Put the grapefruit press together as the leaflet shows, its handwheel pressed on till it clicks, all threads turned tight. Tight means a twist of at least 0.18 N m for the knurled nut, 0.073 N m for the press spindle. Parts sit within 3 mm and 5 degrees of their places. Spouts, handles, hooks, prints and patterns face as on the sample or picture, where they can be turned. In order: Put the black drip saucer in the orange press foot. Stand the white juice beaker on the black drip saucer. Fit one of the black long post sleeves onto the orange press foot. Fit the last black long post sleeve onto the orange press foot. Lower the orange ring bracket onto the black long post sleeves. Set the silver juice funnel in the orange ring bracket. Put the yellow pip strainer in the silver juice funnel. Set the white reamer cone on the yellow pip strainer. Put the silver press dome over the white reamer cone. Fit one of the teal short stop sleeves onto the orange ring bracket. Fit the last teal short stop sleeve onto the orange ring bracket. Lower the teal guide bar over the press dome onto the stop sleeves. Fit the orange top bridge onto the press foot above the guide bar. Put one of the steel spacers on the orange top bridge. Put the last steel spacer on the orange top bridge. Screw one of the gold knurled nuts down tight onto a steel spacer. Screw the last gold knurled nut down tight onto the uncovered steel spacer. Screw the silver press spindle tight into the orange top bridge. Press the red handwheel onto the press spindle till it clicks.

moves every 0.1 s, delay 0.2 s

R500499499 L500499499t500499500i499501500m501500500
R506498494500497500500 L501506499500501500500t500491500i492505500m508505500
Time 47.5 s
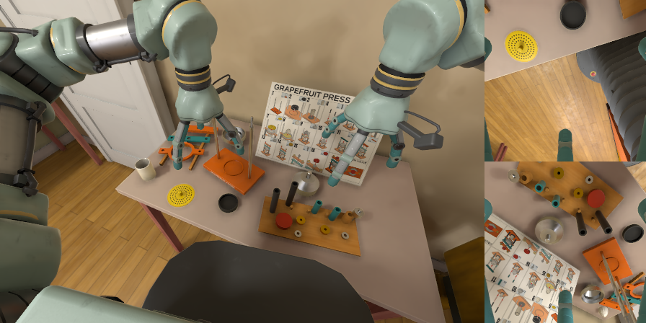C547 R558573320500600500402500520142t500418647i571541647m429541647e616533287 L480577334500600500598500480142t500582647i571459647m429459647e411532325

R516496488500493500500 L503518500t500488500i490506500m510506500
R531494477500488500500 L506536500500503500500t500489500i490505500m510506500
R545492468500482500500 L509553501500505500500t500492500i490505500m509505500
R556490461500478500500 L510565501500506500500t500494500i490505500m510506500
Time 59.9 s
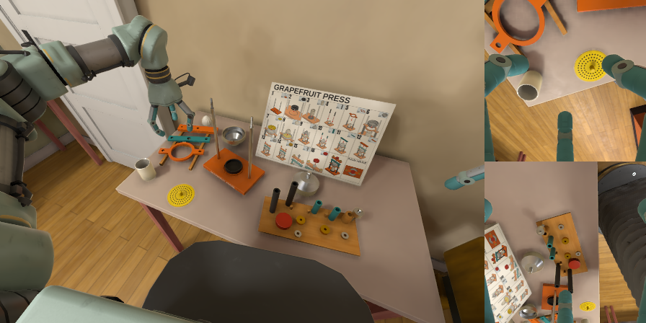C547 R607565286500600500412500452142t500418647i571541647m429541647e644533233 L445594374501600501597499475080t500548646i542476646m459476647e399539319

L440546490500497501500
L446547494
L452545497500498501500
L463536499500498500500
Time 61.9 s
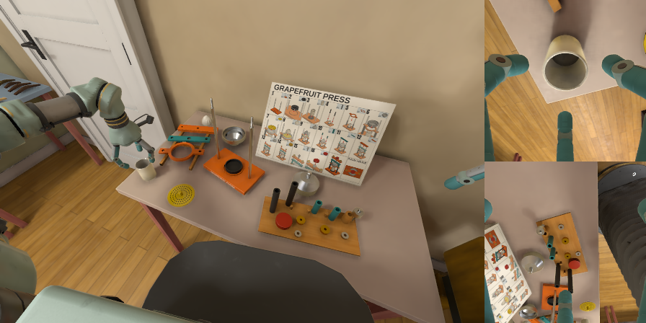C547 R607565287500600500412500452142t500418647i571541647m429541647e644533233 L408624369500600500598500480079t500548646i542476646m459476647e380554305

L501519499t500495500i496502500m504503500
L500516499t500495500i496502500m505503500
L500511499t500495500i496502500
L499506499t500495500i496502500m505502500
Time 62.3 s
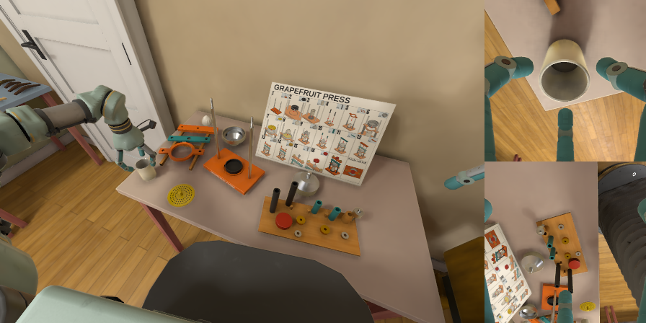C547 R607565287500600500412500452142t500418647i571541647m429541647e644533233 L409630369500600500598500480068t500542647i537479646m464479647e381556305

L500502499t500495500i496503500m505503500
Lt500495500i496503500m505503500
Lt500495500i496503500m505503500
Lt500495500i496502500m505503500
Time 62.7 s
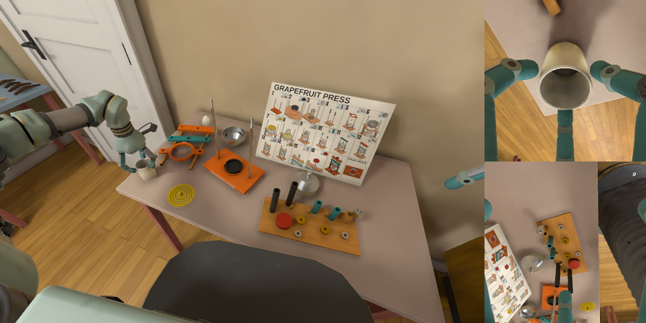C547 R607565287500600500412500452142t500418647i571541647m429541647e644533233 L409632369500600500598500480055t500535647i532481646m470482647e381557305

Lt500499500i499500500m502501500
Lt500495498i492504498m508504497
Lt500490496i486508495m514508494
Lt500486495i482510493m517510492
L500497499t500487496
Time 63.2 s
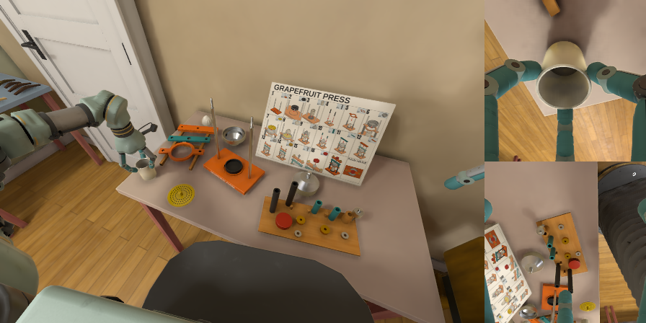C547 R607565287500600500412500452142t500418647i571541647m429541647e644533233 L409632369500600500598500480049t500532646i530483647m473484647e381557305

L501487498m516509494
L506476497
L524473492
R500499498 L545477486
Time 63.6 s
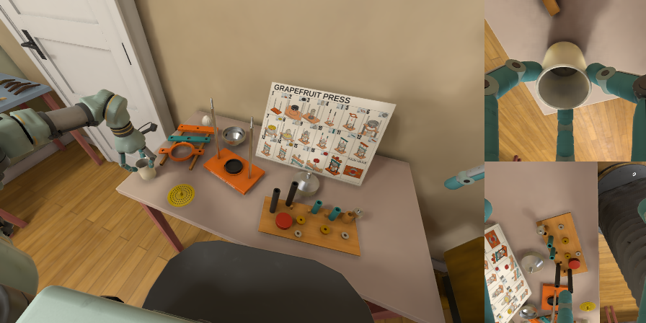C547 R607565287500600500412500452142t500418647i571541647m429541647e644533233 L409631369500600500598500480048t500531646i529483646m473485646e381557305

L563485482
L572490482
L575492484
L576492486
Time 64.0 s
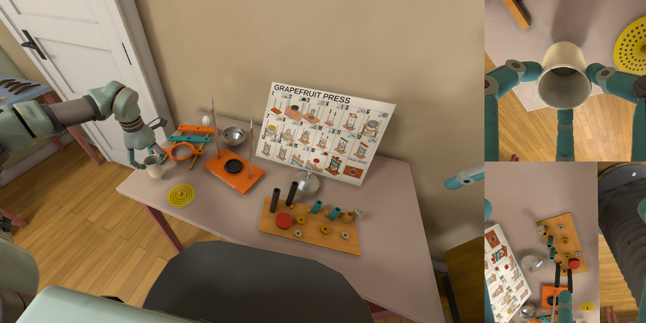C547 R607565287500600500412500452142t500418647i571541647m429541647e644533233 L424624365500600501598500480048t500531646i529483646m473485646e382554307

L576492487
L576491488
L576491490
L575490494500500499500
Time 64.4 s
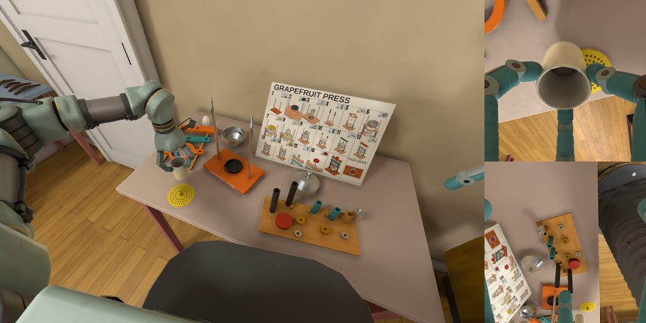C547 R607565286500600500412500452142t500418647i571541647m429541647e644533233 L446622361500600500598500480048t500531646i529483646m473485646e392554316

L573487506
L568484519
L560482533
L550483540
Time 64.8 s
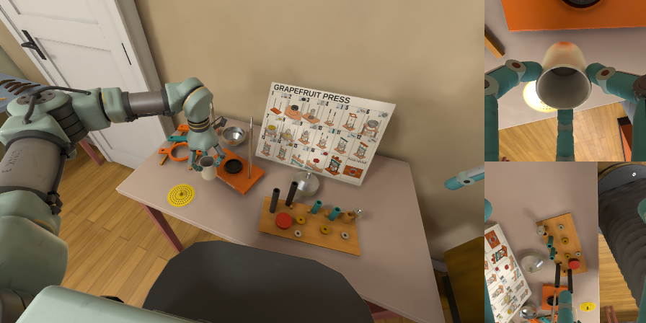C547 R607565286500600500412500452142t500418647i571541647m429541647e643533233 L474619360500600500598500480048t500531646i529483646m473485646e409554326

L535493535
L521503524
L509507511
hold
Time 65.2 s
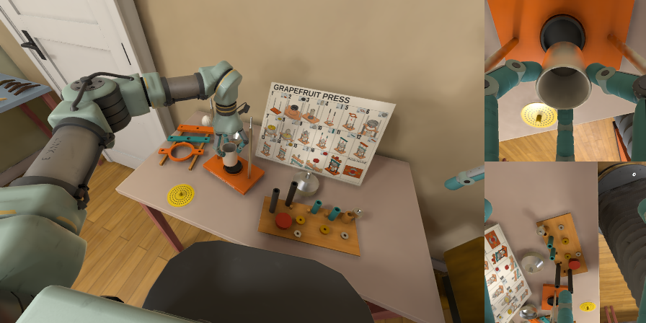C547 R607565286500600500412500452142t500418647i571541647m429541647e643533233 L490615371500600500598500480048t500531646i529483646m473485646e429551333

hold
hold
Li484510494m516508494
hold
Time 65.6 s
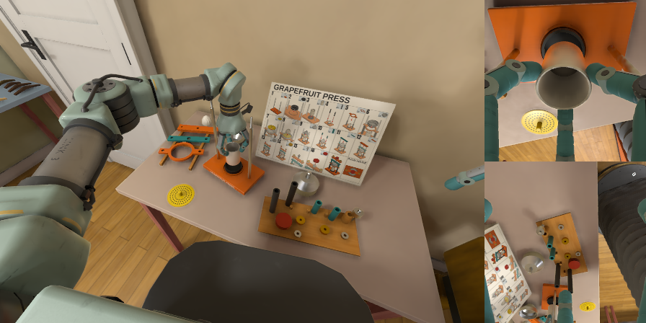C547 R607565286500600500412500452142t500418647i571541647m429541647e643533233 L492617374501600500598499480048t500531646i529483646m473485646e433552334

hold
hold
L497499499
hold
hold
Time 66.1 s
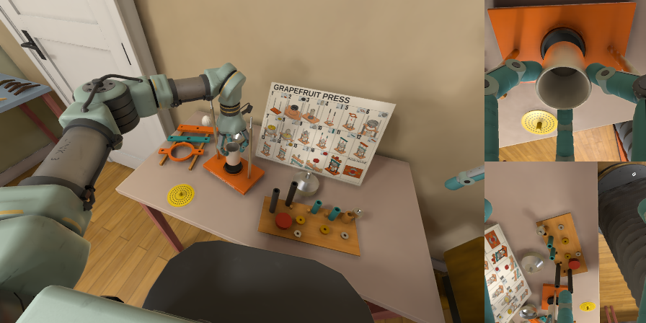C547 R607565286500600500412500452142t500418647i571541647m429541647e643533233 L492617374501600500598499480048t500531646i530484646m473484646e433552334

hold
L498507500
L498515500501500500500
L498520500
L499518499
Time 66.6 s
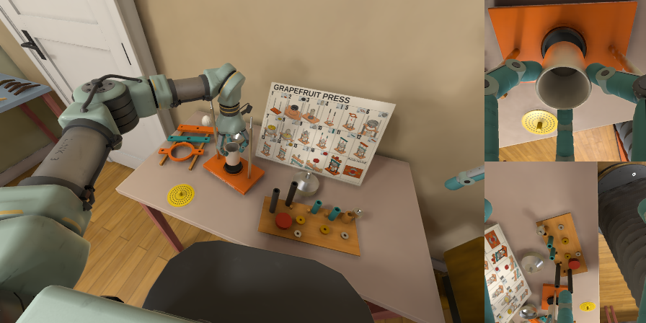C547 R607565286500600500412500452142t500418647i571541647m429541647e643533233 L492617374501600500598499480048t500531646i530484646m473484646e433552334

L499515499
L499513499
L499508499
L499504499
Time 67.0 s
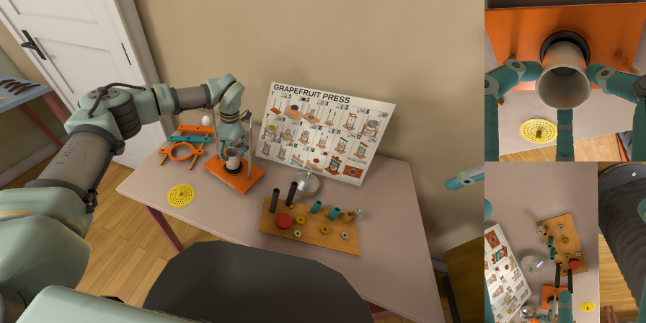C547 R607565286500600500412500452142t500418647i571541647m429541647e643533233 L492624374501600501598500480048t500531646i530484646m473484646e433557334

hold
hold
Lt500491497i487507496m512507496
Lt500497499i496503499m504502499
Lt500501500i501500500m499500500
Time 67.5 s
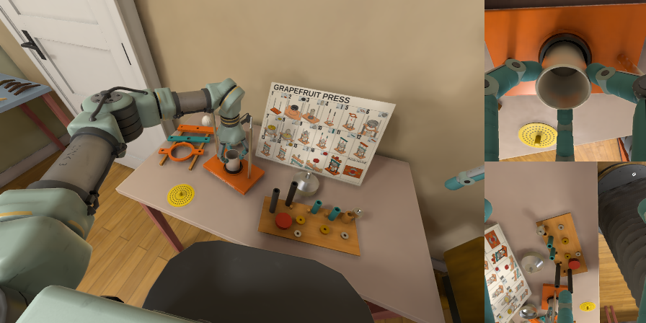C547 R607565286500600500412500452142t500418647i571541647m429541647e643533233 L492626374501600501598500480049t500532646i530483646m473484646e433558334

Lt500502500i502499500m498499500
Lt500503500i502498500m497498500
Lt500504500i503498500m497498500
Lt500509500i507496500m492495500
Li505497500
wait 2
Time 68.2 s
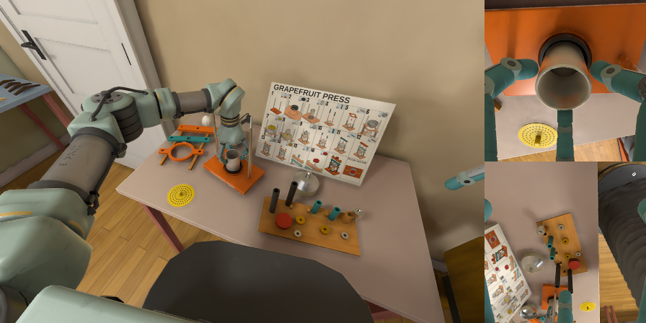C547 R607565286500600500412500452142t500418647i571541647m429541647e643533233 L492627374501600501598500480060t500538646i534481646m468481646e433558334

hold
Lm499500500
L499497499
L499492499
L499485499
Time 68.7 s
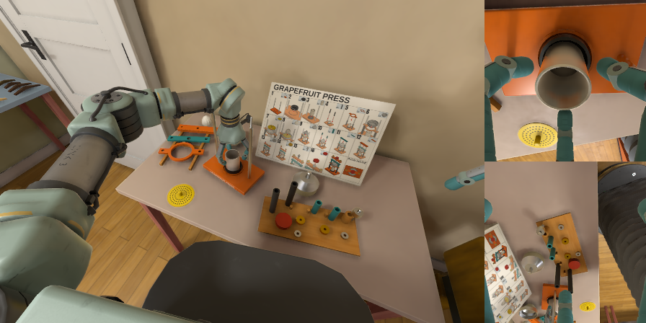C547 R607565286500600500412500452142t500418647i571541647m429541647e643533233 L492627374501600501598500480070t500543646i537479646m463478646e433558334

L499476499
L498469499
L498467499
L498471499
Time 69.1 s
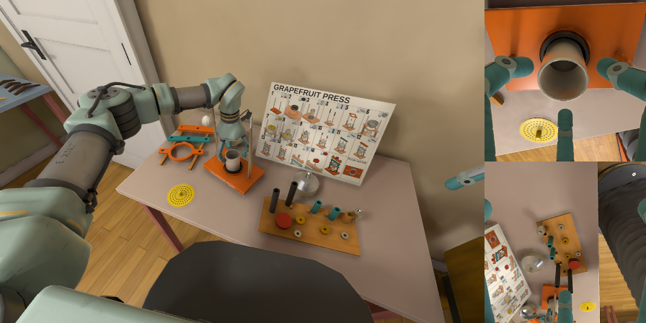C547 R607565286500600500412500452142t500418647i571541647m429541647e643533233 L492622374501600501598500480070t500543646i537479646m463479646e433556334

L499480499
hold
hold
hold
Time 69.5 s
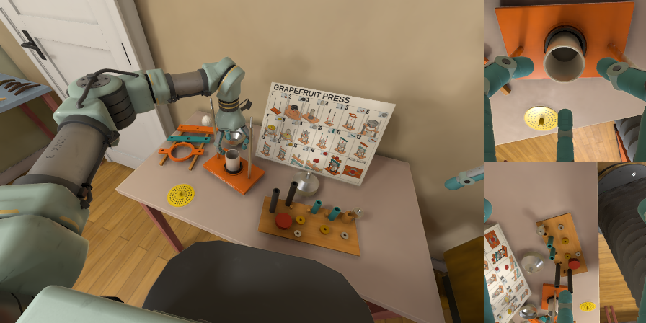C547 R607565286500600500412500452142t500418647i571541647m429541647e643533233 L492613374501600501598500480070t500543646i537479646m463478646e432550334

L501487499500496500500t500496500i496502500m503502500e505499501
L503472499500491500500t500489500i490506500m510506500e506489500
L506452499500485500500t500495500i496502500m504502500
L508438498500480500500t500496500i494503499m506503499
L510428497500476500500t500498500i497501500m502501500
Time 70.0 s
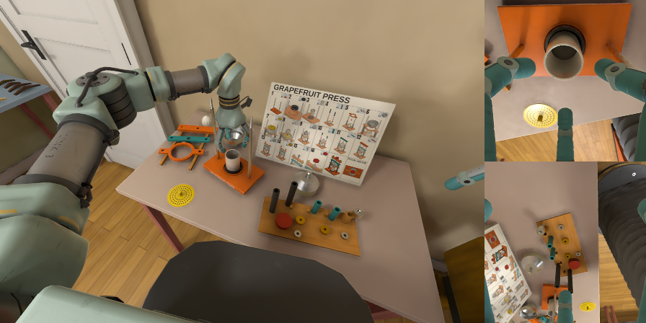C547 R607565286500600500412500452142t500418647i571541647m429541647e643533233 L492610374501600501599500484062t500538646i534481647m466480646e433548334

L512425494499474499500t500496500i496502500m504502500
L517428485499471499500t500499500i499501500m502501500
L523436473499469499500t500494499i492505498m508505498
L530454456500469500500t500499500i498501500m502501500
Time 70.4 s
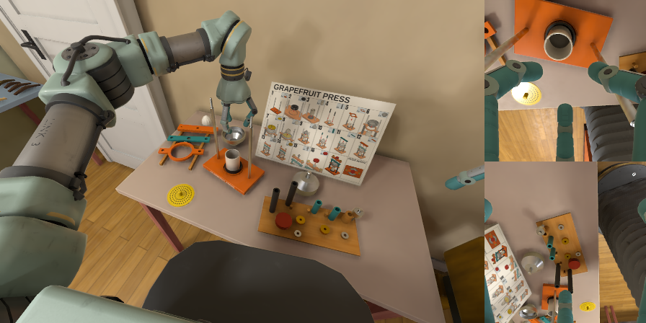C547 R607565286500600500412500452142t500418647i571541647m429541647e643533233 L495588374500600501600500509050t500533646i529483646m471483646e437535333

L534474444500471501500t500494499i492504498m507504498e516492499
L537496437500475501500t500501501i503498501m498499501
L536512436499477500500
L533530441499480499500
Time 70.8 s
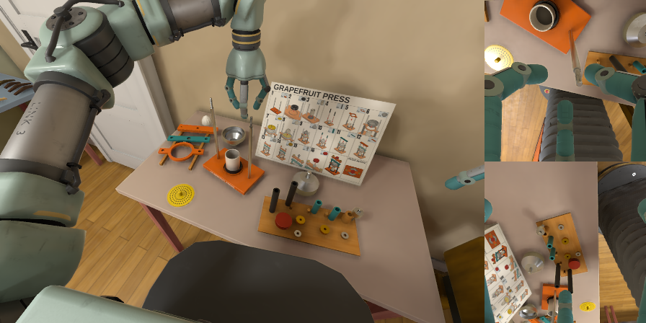C547 R607565286500600500412500452142t500418647i571541647m429541647e643533233 L505570362500600501590499543040t500530646i524486645m476486645e442525331

L530544448499482499500i502499501m498499501
L525556458499486500500
L520563467499488500500
Re500500501 L516565474500491500500e516556504
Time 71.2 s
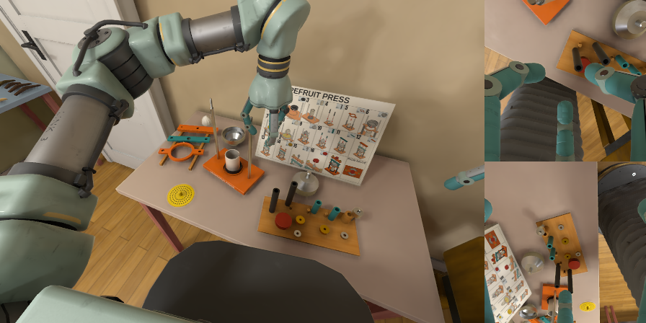C547 R607565286500600500412500452142t500418647i571541647m429541647e643533233 L517578342500600501577499564045t500531647i527484646m474485646e448534334

L513562479500493499500
L510550484500495499500
L507535488500496499500
L503519493
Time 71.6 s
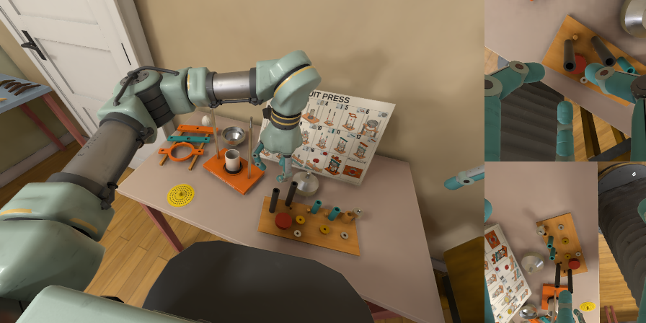C547 R606565286500600500412500452142t500418647i571541647m429541647e643533233 L523600332500600501569500573046t500531647i527484647m473485647e454551335

L501507496500499500500
hold
hold
hold
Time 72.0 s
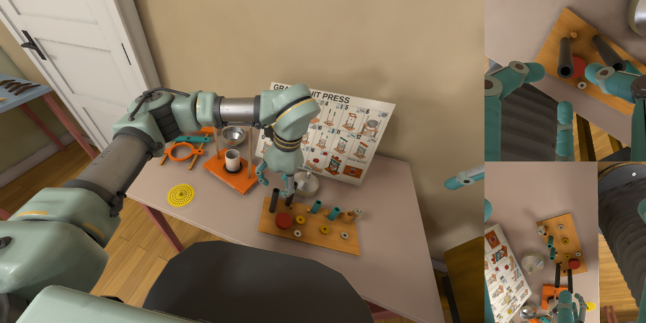C547 R606565286500600500412500452142t500418647i571541647m429541647e643533233 L526609330500600501566499575046t500531647i527484647m473485647e456559335

L499506500t500495500i495503500m505503500
L499513500
L499520500t500495500i495503500m505503500
L499521499t500495500i495503500m505503500
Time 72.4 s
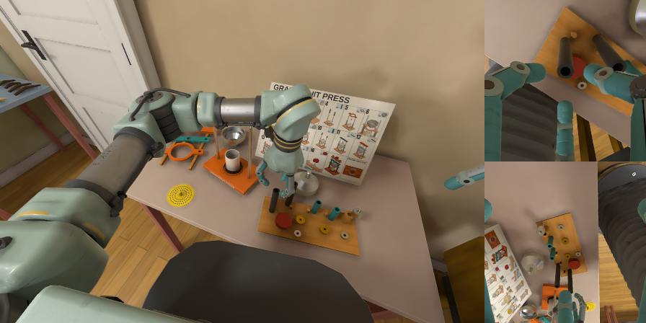C547 R606565286500600500412500452142t500418647i571541647m429541647e643533233 L526610330500600500566500575041t500528647i525485647m475486647e456559335

L499518499t500495500i495503500m505503500
L499514499t500495500i495503500m505503500
L499509499t500495500i495503500m505503500
Lt500495500i495503500m505503500
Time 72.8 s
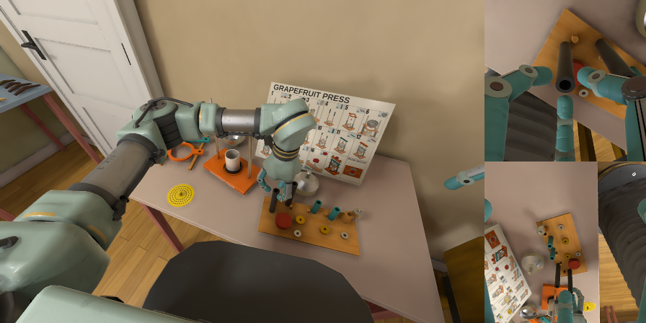C547 R606565286500600500412500452142t500418647i571541647m429541647e643533233 L526617330500600500566500575027t500522647i519489647m481489647e456563334

Lt500495500i495503500m505503500
Lt500495500i495503500m505503500
Lt500498499i496502498m504502498
Lt500494496i491505494m509505494
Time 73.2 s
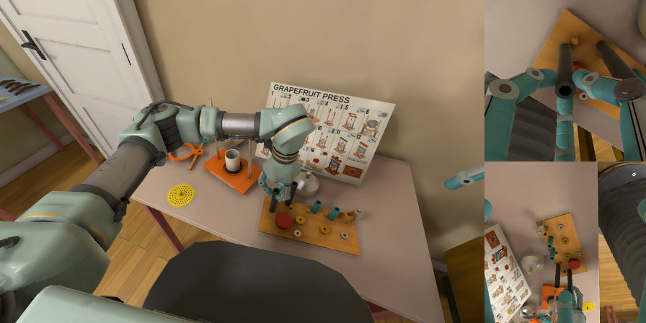C547 R606565286500600500412500452142t500418647i571541647m429541647e643533233 L526619330500600500566500575017t500517647i515491648m486492648e456565334

Lt500490494i486508491m514508491
L499499500t500489495i486508492
L499492500t500489495i487508493
L499479499
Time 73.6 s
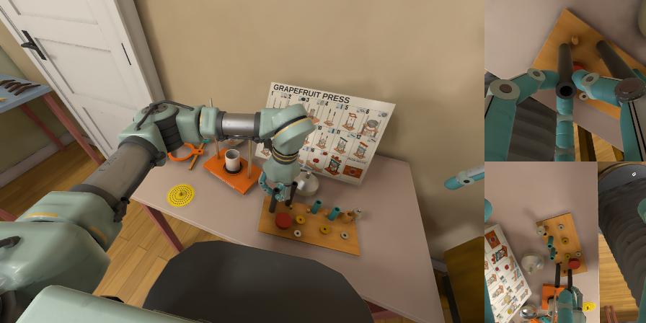C547 R606565286500600500412500452142t500418647i571541647m429541647e643533233 L526619330500600500566500575014t500516646i513492646m488492646e456565334

L498461502m512508493
L495446507
L491436516500494500500
L487430524500485500500e493453500
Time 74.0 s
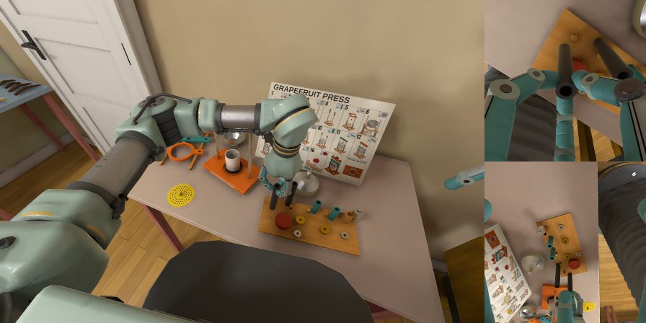C547 R606565286500600500412500452142t500418647i571541647m429541647e643533233 L526612330500600500566500575014t500516646i513492646m488492646e456561335

L484427530500474500500e491453498
L483426532500466500500e493454496
L483425532500461500500e497453494
L483426532500459500500e499451491
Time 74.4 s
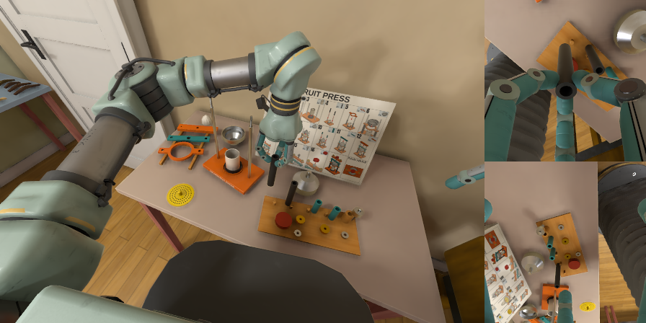C547 R606564286500600500412500452142t500418647i571541647m429541647e643532233 L522588338500600500551500586014t500516646i513492646m488492646e453545335

L483427531500459500500
L482427531500459500500
L480428531500463500500
L477431530501470500500
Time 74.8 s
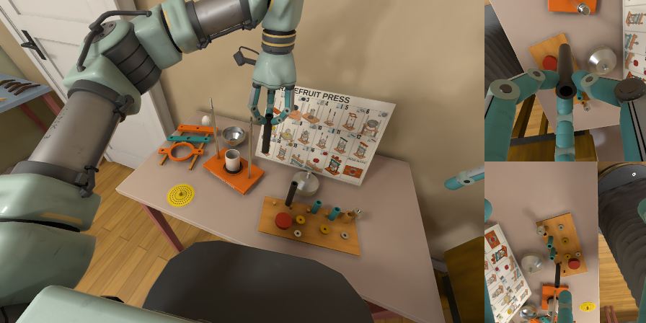C547 R607565286500600500412500452142t500418647i571541647m429541647e643533233 L516564350500600500506500600014t500516646i513492646m488493646e452529332

L477444525501479500500
L480465518501487500500
L486485511501493500500
Li488509493m512509493
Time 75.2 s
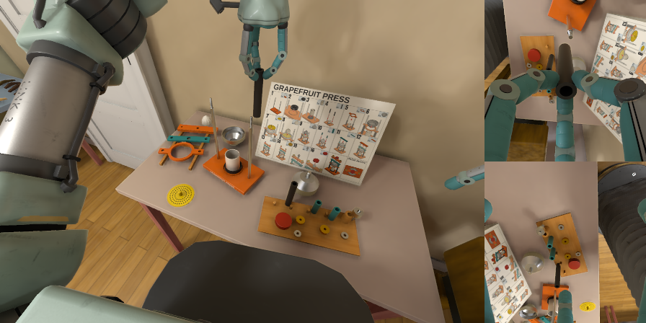C547 R607565286500600500412500452142t500418647i571541647m429541647e643533233 L510543360500600500472500596014t500516646i513492646m488493646e453512326

L496499502
hold
hold
hold
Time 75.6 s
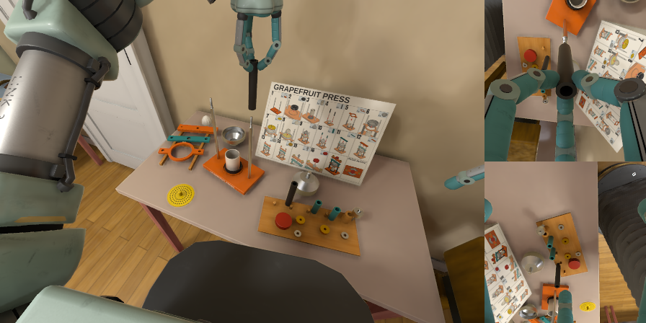C547 R607565286500600500412500452142t500418647i571541647m429541647e643533233 L507541362500600500468500595014t500516646i513493646m488493646e454509324

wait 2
L498508499
L499516498501499500500
L499521498
L498521498
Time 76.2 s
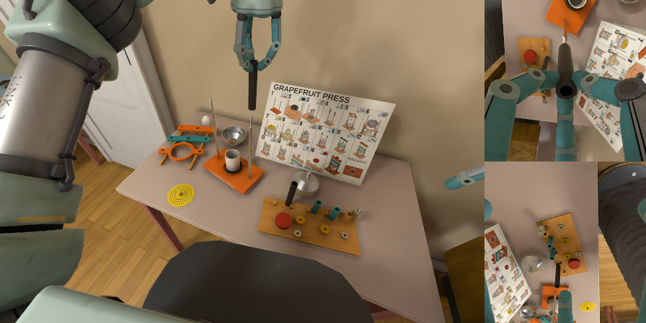C547 R607565286500600500412500452142t500418647i571541647m429541647e643533233 L507542362500600501469499595014t500516646i513493646m488493646e453509324

L498520499
L498522498
L499521499
L499519498m511510493
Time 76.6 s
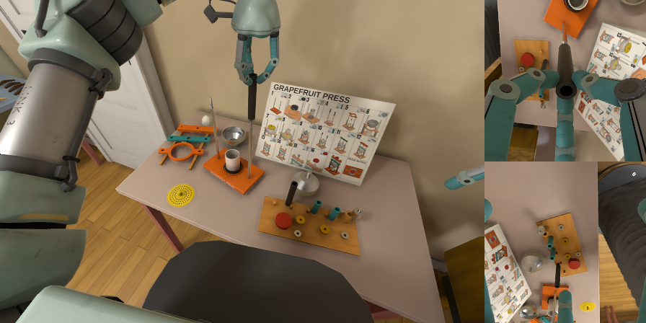C547 R607565286500600500412500452142t500418647i571541647m429541647e643533233 L507550362500600502468498595014t500516646i513493646m488493646e450515327

L499515499
L498511499
L498507499
hold
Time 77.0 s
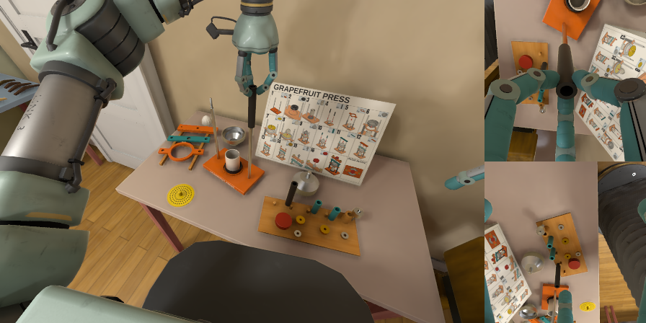C547 R607565286500600500412500452142t500418647i571541647m429541647e643533233 L507556362500600502468498595014t500516646i513493646m487493646e448520329

hold
hold
L499510498501500501500
L499523498502500500500
L498536498504500498500
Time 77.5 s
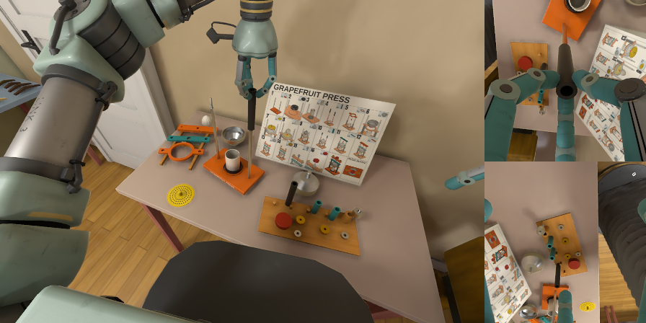C547 R607565286500600500412500452142t500418647i571541647m429541647e643533233 L507558362500600502468498595014t500516646i513493646m487493646e448522330

L497541498507500494500
L496542497511500490500
L496540497515500486500i489509493m511509493
L496538496517500484500
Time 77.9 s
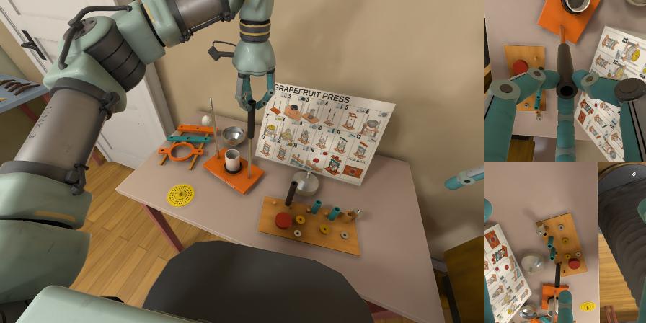C547 R607565286500600500412500452142t500418647i571541647m429541647e643533233 L507568362501600505468495595014t500516646i513493646m487493646e444530332

L496537496518501483500t500488494i490508494
L496538496518500484500
L496539496518500484500i492507496m512508493
L496539497518500484500
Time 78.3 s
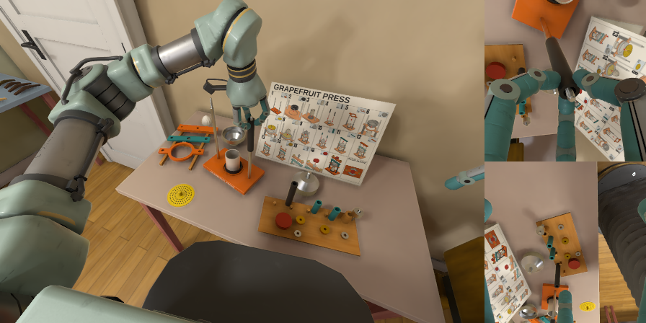C547 R607565286500600500412500452142t500418647i571541647m429541647e643533233 L507580361515597521467485593014t500517647i512493645m487494646e432548334

L496539496518500484500t500488494i494506497m511506494
L496541496515500486500t500490495i495506497m509505495
L497544497511500490500t500489495i493507497m511506494
L498547498507500494500
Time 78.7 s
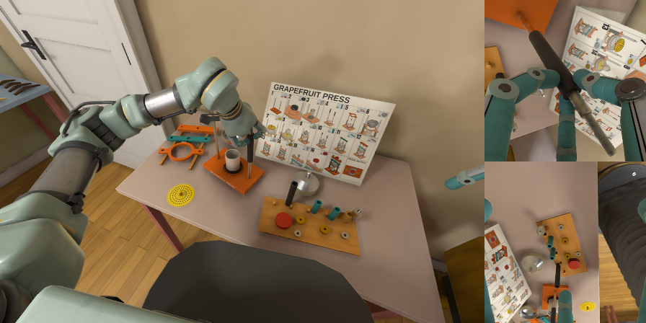C547 R607565286500600500412500452142t500418647i571541647m429541647e643533233 L506595361534584542462471588017t500518647i514493646m485494647e420567330

L498546499t500490495i492506497m513505494e490529486
L499537499e492515491
L499525499e494504496
L499513499e497501498
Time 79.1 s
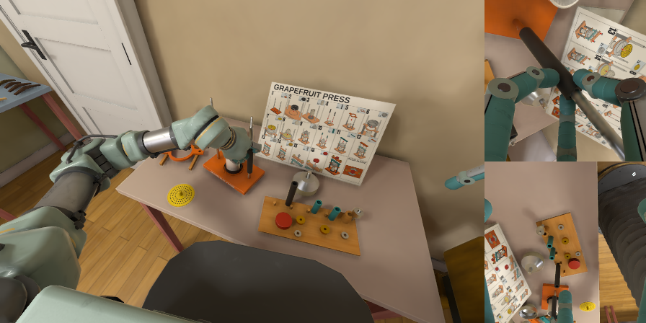C547 R607565286500600500412500452142t500418647i571541647m429541647e643533233 L506610360541576550459466585018t500518647i515493646m484493648e415582324

hold
Li493505497m514506493
hold
hold
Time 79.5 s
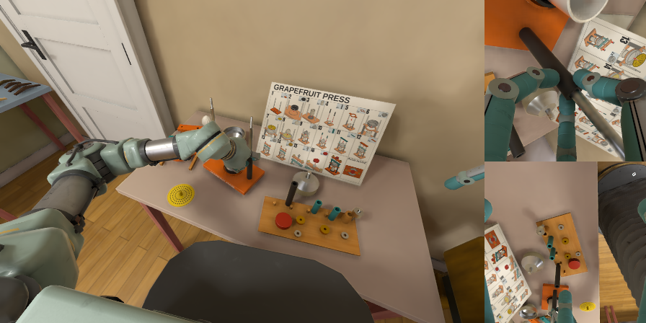C547 R607565286500600500412500452142t500418647i571541647m429541647e643533233 L506617360541576550459466585018t500518647i514493646m484493648e413583323

Lt500495498i497502499m507503497
Lt500501500i500500501m501500500
L499499500t500502500i501499500m499499500
Lt500503500i503499500m498499500
Lt500503500i504498500m497498500
Lt500507500i507495500m493495499
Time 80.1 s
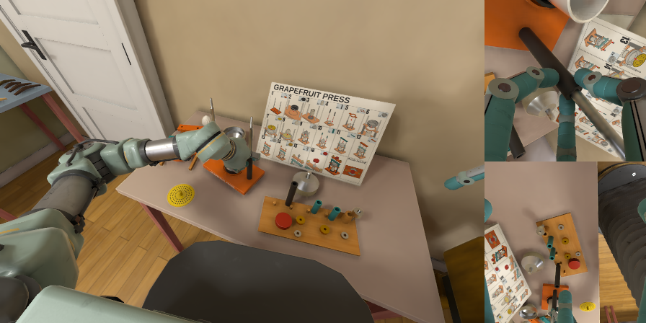C547 R607565286500600500412500452142t500418647i571541647m429541647e643533233 L506617360541576550459466585021t500520647i515493647m482492648e413583323

Lt500510500i510493500m491493499
Lm493494499
hold
hold
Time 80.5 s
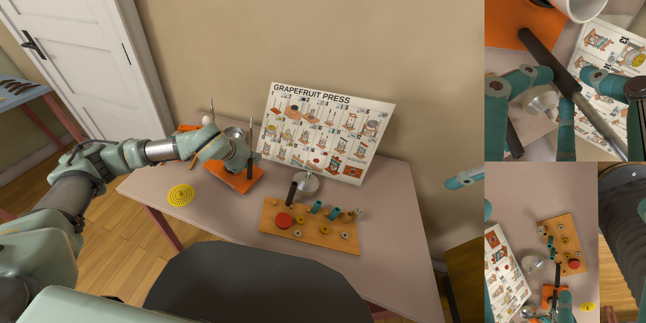C547 R607565286500600500412500452142t500418647i571541647m429541647e643533233 L506617361541576550459466585036t500527647i522488646m477488647e413583322

hold
hold
L496494496m501500499
L492485490
L488474481499500501500
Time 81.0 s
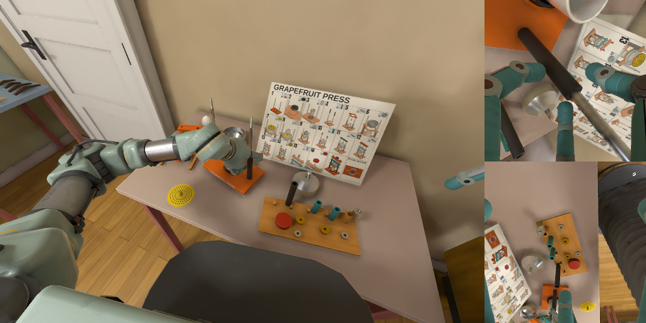C547 R607565286500600500412500452142t500418647i571541647m429541647e643533233 L506617361541576551459466585046t500531647i527485646m473485647e413583322

L486465473497500502500
L499469467491498505500
L524483464482496510500e547467527
L549498463475494516500e582462535
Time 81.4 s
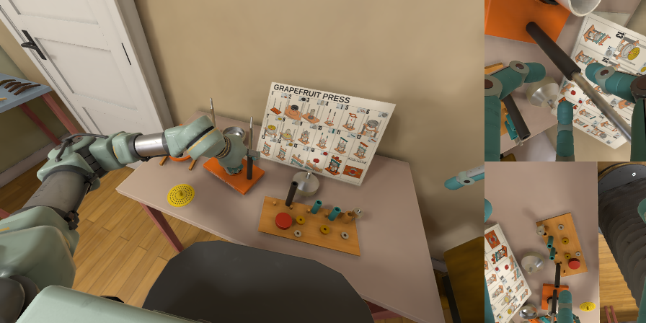C547 R607565286500600500412500452142t500418647i571541647m429541647e643533233 L503609354540577549460467585045t500531647i527485646m474485646e410579323

L564506467471493520500e602462532
L569507472471492521500
L569504477473492520500
L562500482477493517500
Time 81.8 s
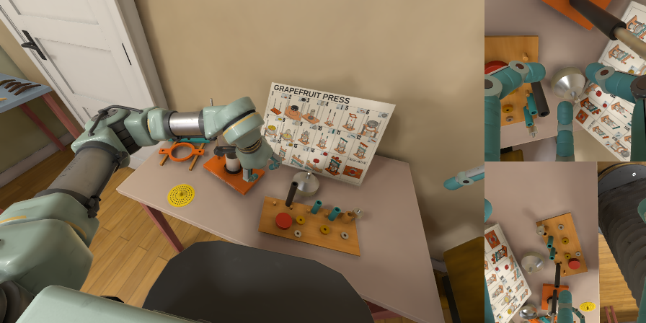C547 R607565287500600500412500452142t500418647i571541647m429541647e643533233 L517608343522594528458484589045t500531647i527485646m474485646e431567333

L550498487483495513500
L533499493489497508500
L517499497
hold
